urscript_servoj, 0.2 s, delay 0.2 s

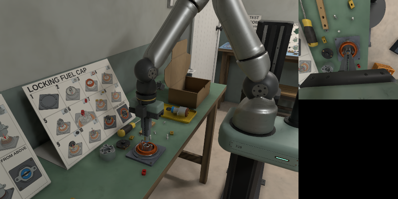R joints 85 25 40 123 -25 40 -27, 302 -315 890, 0 1 -100, 1 100 1, 3. Torso joints 487. Base. Camera 915 37 1327, -80 -44 -40, -49 87 1
servoj([1.4765, 0.4399, 0.6970, 2.1544, -0.4339, 0.6918, -0.4779])
rq_move(248)
set_torso([0.487])
set_base([0.000, 0.000, 0.0000])

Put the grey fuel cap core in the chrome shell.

servoj([1.4551, 0.4627, 0.6731, 2.1605, -0.4583, 0.6652, -0.4578])
rq_move(255)
